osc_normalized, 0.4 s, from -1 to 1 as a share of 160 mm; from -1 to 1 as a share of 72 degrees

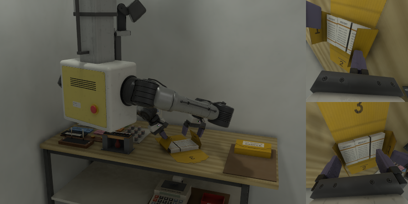R 534 -186 100, -17 21 -96, -83 49 25, 92. L 444 -57 80, 36 -37 -86, -77 40 -50, 0. Base. Camera -979 -1010 772, 78 57 -27, 59 -81 1

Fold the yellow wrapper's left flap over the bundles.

[-0.128, 0.082, -0.115, -0.029, -0.087, -0.018, -0.97, 0.146, -0.094, -0.097, -0.034, -0.010, -0.001, 1.00, 0.000, 0.000, 0.000]
